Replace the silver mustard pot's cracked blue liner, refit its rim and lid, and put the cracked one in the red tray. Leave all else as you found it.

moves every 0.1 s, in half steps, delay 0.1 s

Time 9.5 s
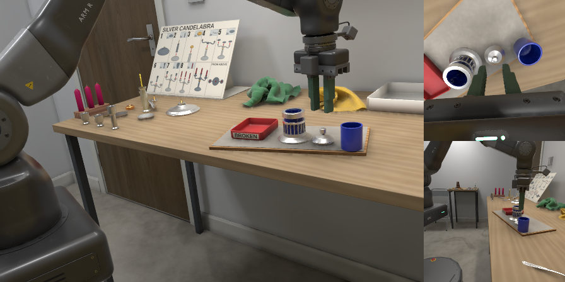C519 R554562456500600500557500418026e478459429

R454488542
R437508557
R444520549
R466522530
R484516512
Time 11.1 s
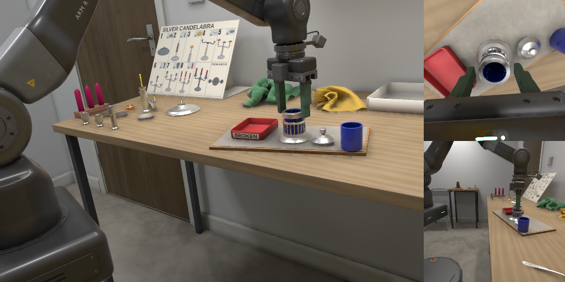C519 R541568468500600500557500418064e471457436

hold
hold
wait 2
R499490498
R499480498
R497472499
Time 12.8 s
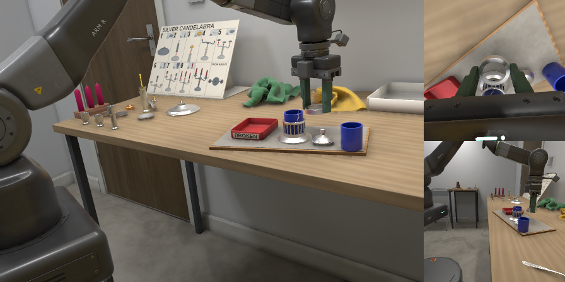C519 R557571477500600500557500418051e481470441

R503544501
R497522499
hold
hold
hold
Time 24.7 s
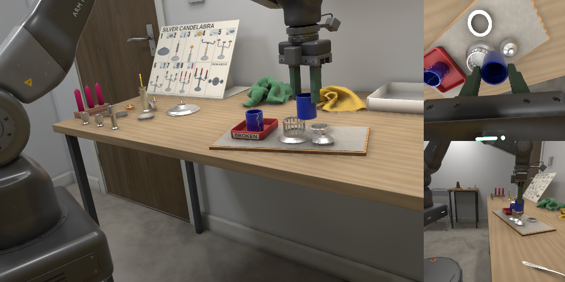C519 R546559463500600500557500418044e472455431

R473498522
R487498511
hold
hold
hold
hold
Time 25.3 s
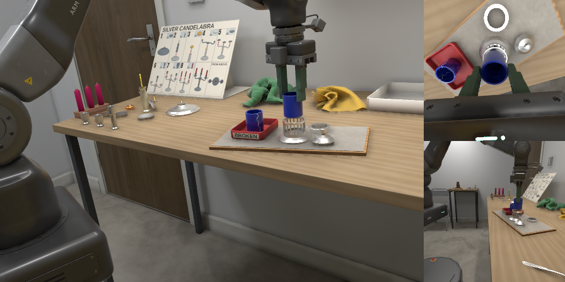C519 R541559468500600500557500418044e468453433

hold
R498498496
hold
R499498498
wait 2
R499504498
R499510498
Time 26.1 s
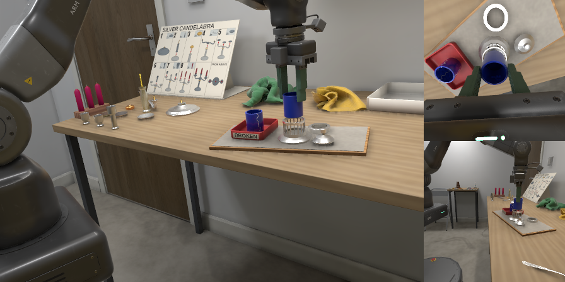C519 R541559468500600500557500418044e469453433

R499516498
R497518499
R497524499
R500528500
R500528500
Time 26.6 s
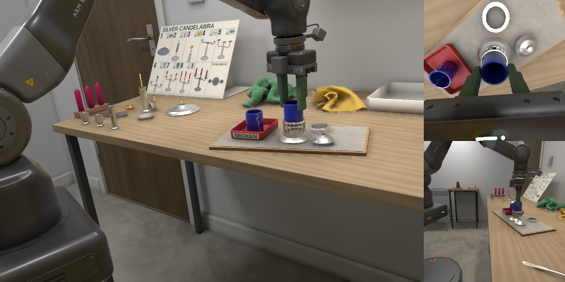C519 R541565468500600500557500418044e471456435

R497522499
R497514499
R499508498
R499504498
hold
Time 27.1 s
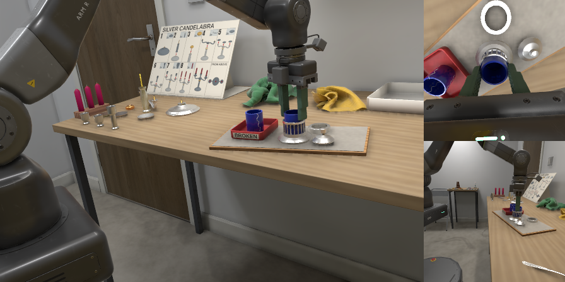C519 R541569468500600500557500418044e472457436

hold
R497500499500500500513
hold
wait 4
R499492498
R499480498
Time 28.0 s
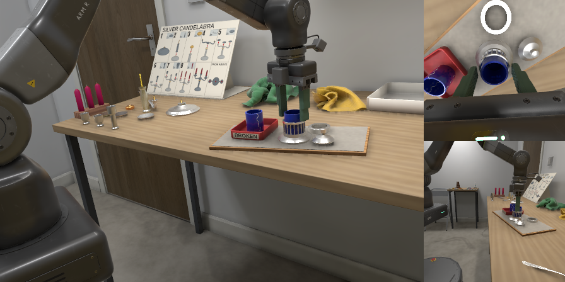C519 R541570468500600500557500418057e472457436

R506480504
R518496509
R542518522500500500507
R568534536
R572540538
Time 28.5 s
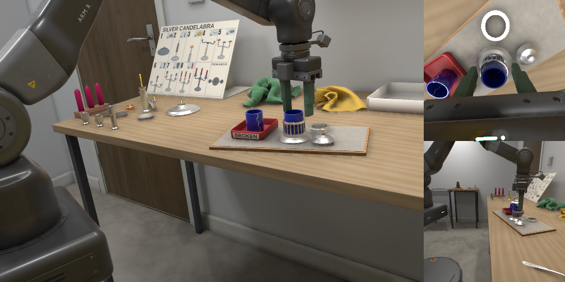C519 R547570471500600500557500418057e478465439

R552540528
R527528514501500497500
R509512505
R500502500
hold
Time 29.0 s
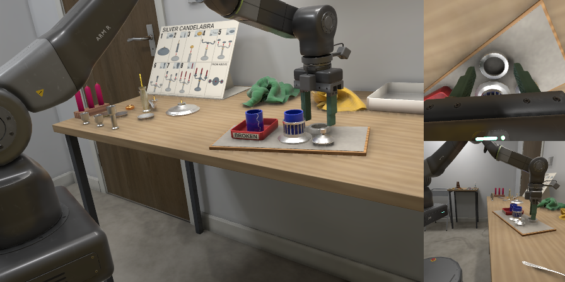C519 R558577477500600500557500418064e483474443

hold
R500506500
R500514500
R500518500
R499516498500500500483
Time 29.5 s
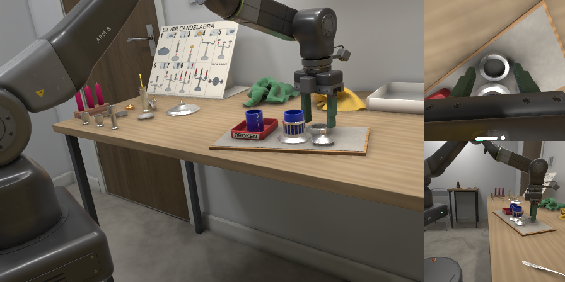C519 R558579477500600500557500418064e484475443

R497510499
R497504499
hold
hold
hold
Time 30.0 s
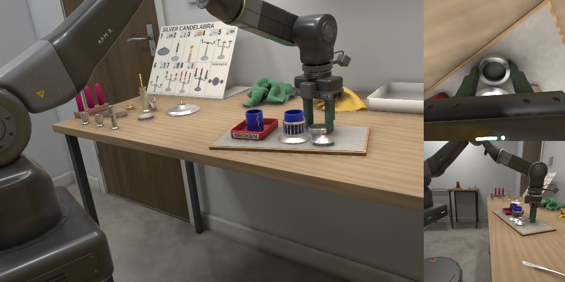C519 R558582477500600500557500418051e485476443

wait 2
R499486498
R499470498
R499448498
R496432497
R486428494
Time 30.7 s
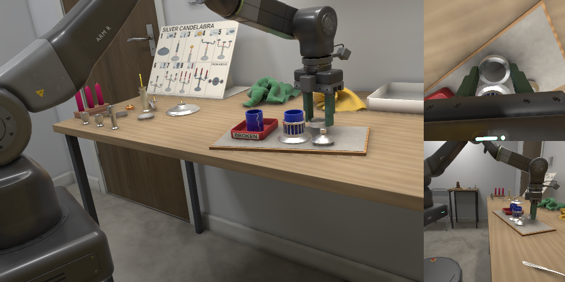C519 R558574477500600500557500418051e482472442

R468434484
R440452469
R423472460
R434494465
R457508476
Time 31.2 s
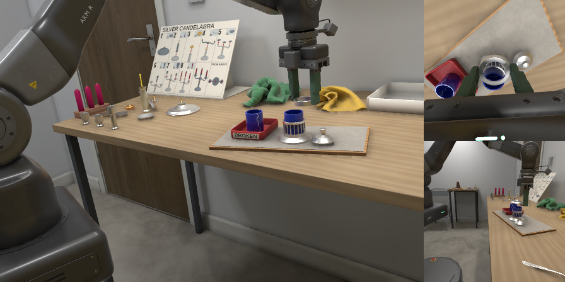C519 R545562470501600500557500418051e471456435

R481508489
R494502496
hold
hold
R497504499
R497512499
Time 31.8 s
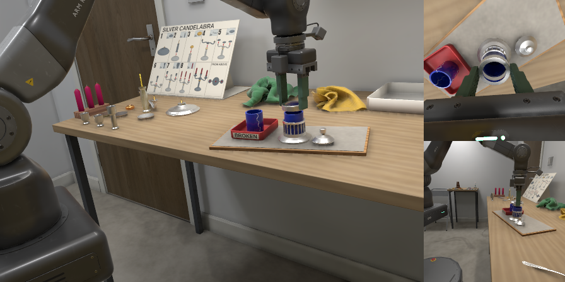C519 R541563468500600500557500418051e470455434

R497516499
R499516498
R499514498
R499510498
hold
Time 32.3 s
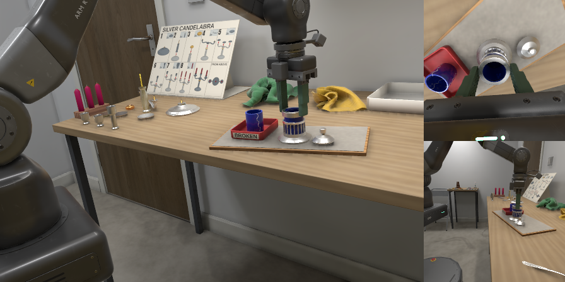C519 R541568468500600500557500418051e471457435

hold
R499498498
hold
hold
hold
R497498499500500500513
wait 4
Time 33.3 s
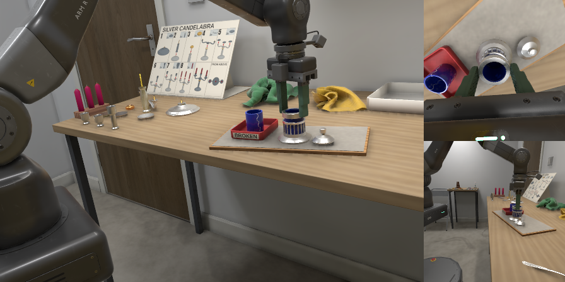C519 R541568468500600500557500418063e471457435

hold
R500492500
R498476501
R502462495
R511458486
R528466471500500500462
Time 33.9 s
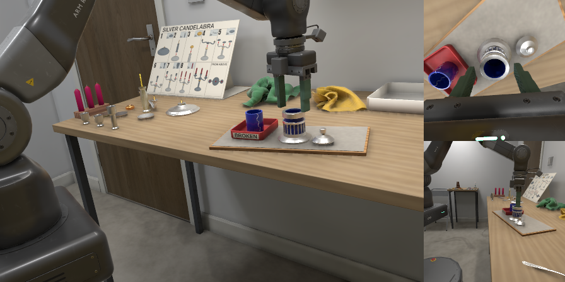C519 R541562467500600500557500418064e470454433

R552482451
R559500443
R544516454
R525528474
R510534488
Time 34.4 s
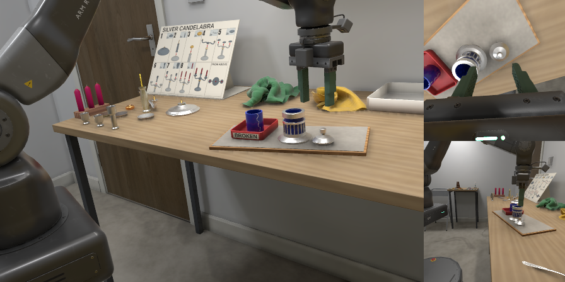C519 R553561456500600500557500418037e477458429

R501540497
R498540501
R497534499
R497518499
hold
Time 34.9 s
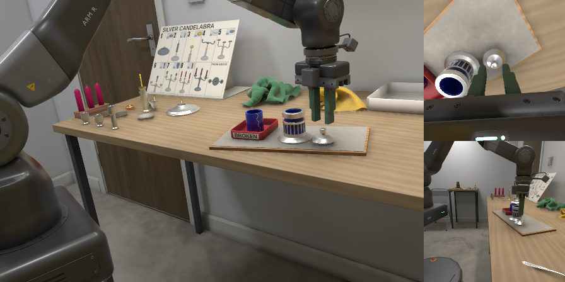C519 R554571455500600500557500418026e480462430

hold
hold
R499506498
R499516498
R500522500
R498520501500500500483
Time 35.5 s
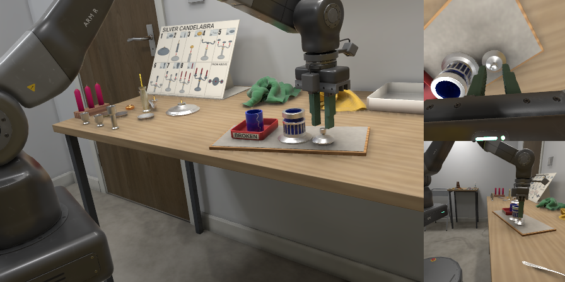C519 R554574455500600500557500418026e482463431

R497512499
R497504499
hold
hold
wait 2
R498486501
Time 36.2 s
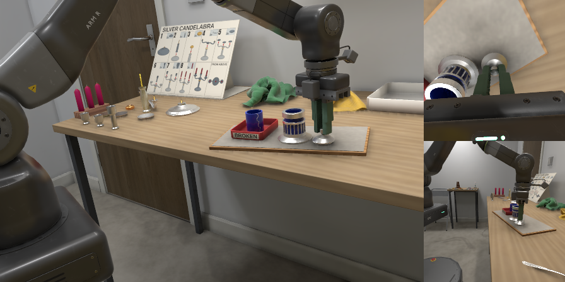C519 R554576455500600500557500418013e482464431

R497470499
R499444498
R497426499
R489420510
R473428522
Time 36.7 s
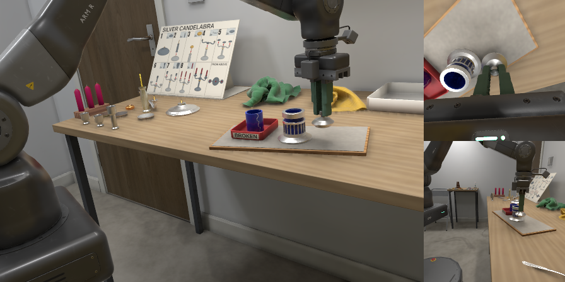C519 R554562456500600500557500418013e477458429

R452450543
R437474557
R446498549
R466510530
R485510514
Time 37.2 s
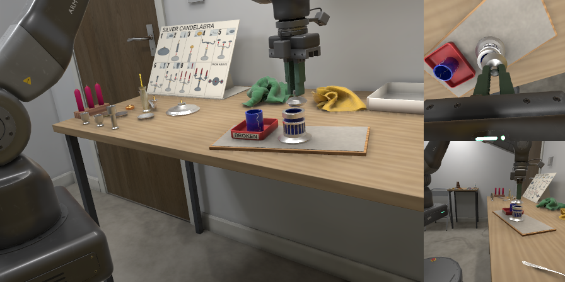C519 R542556467500600499557499418013e468452432

hold
hold
hold
R499502498
R499510498
R499514498
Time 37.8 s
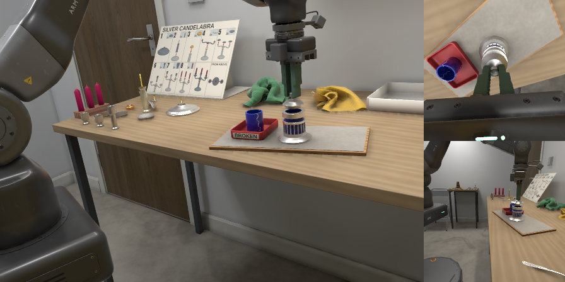C519 R541557468500600500557500418013e468453433

R499514498
R497512499
R497508499
hold
R499500498
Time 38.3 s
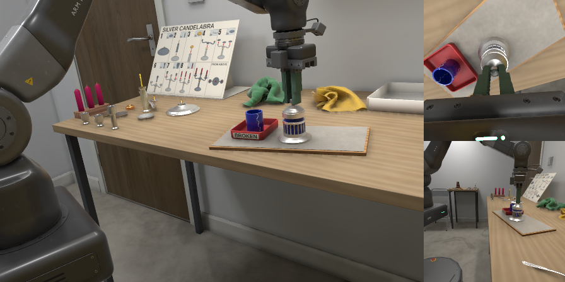C519 R541561468500600500557500418013e469454434

hold
hold
R499500498500500500513
hold
hold
R497500499
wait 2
R499490498
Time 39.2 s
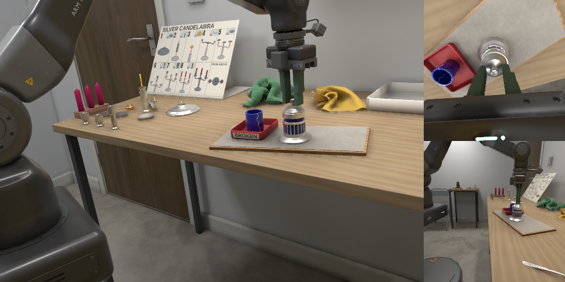C519 R541561468500600500557500418026e469454434

R499476498
R493456495502500499534
R481438489
R470432479500500500500
R460436473
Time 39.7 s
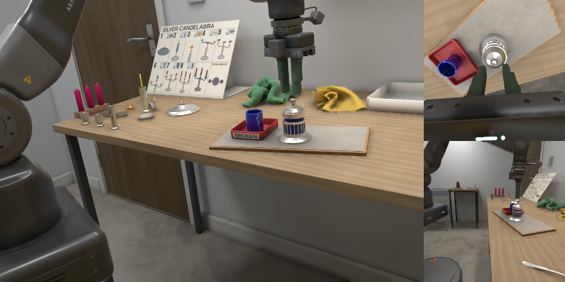C519 R538550466500600500557500418029e463447429

R459450471
R467466478
R480484487
R490494494
hold
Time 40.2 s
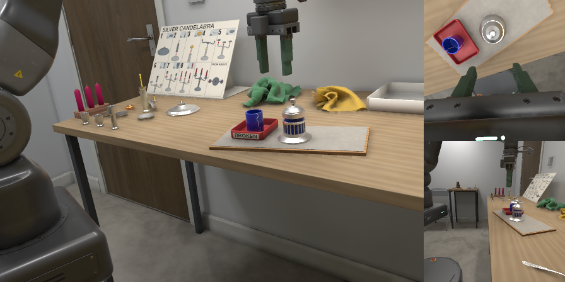C519 R531541461500600500557500418060e456441424

hold
hold
hold
hold
hold
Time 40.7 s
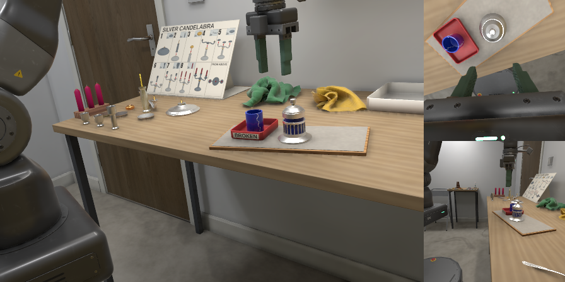C519 R530541461500600500557500418060e456441424

hold
hold
hold
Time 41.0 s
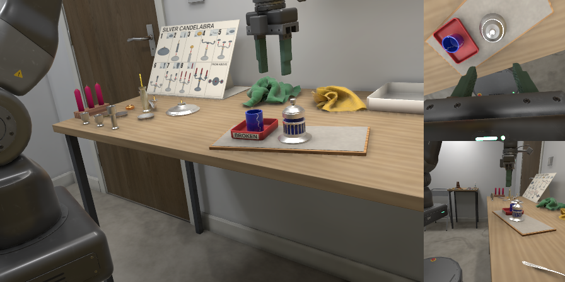C519 R530541461500600500557500418060e456441424

hold
hold
hold
hold
hold
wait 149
done
